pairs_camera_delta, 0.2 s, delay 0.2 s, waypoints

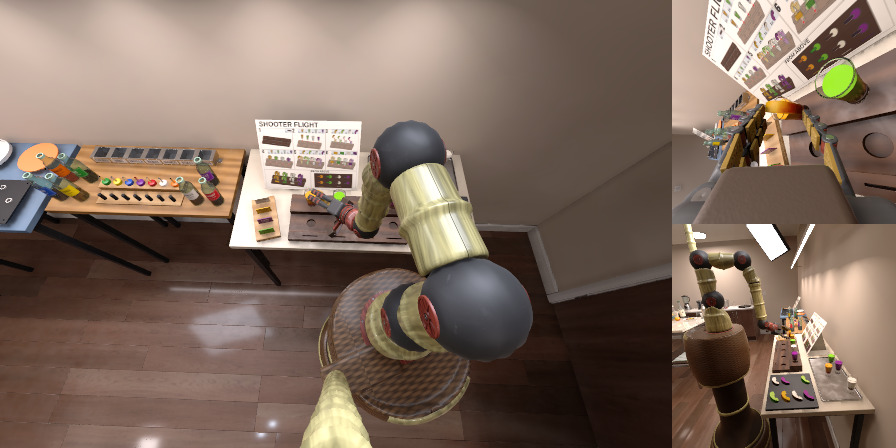R -63 -95 1016, -56 -36 75, 64 39 67, 60. Camera 1017, 0 -44 -90

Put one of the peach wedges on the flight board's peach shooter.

position x=+0 y=-2 z=+3 rotation rx=-0.1 ry=+0.0 rz=+0.0 grip=-1
